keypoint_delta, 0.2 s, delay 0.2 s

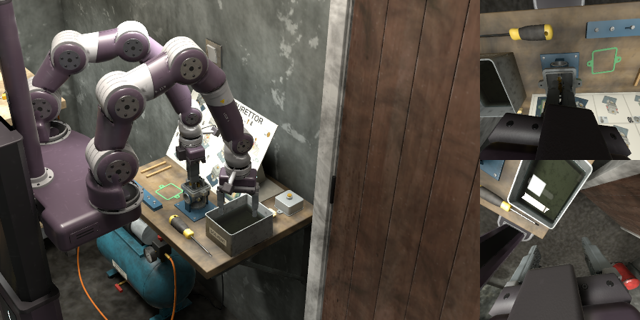R -1 1072 1380, 1 100 0, 99 0 -10, 79. L -139 1132 1619, 1 100 0, -43 1 90, 9. Base. Camera 1255, 0 55 83, 100 0 0

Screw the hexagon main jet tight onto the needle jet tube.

R500500500500500501500500501 L501500500492500513505500486 B500500500
